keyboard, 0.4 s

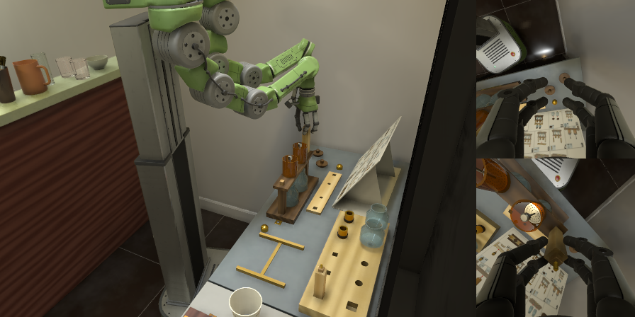R 239 647 1297, 2 100 0, -30 0 96, 23, tips 18 -19 146, 18 20 147, -18 20 147, -18 -20 147. L 263 639 1544, 0 100 0, 69 0 72, 25, tips 18 20 146, 18 -20 146, -18 -20 147, -18 20 146. Base. Camera 878, -3 51 86, 100 6 0

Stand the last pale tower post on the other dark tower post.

R> r25 s7 z13 thumb 0 -7 0 index 0 6 0 middle 0 6 0 ring 0 -6 0
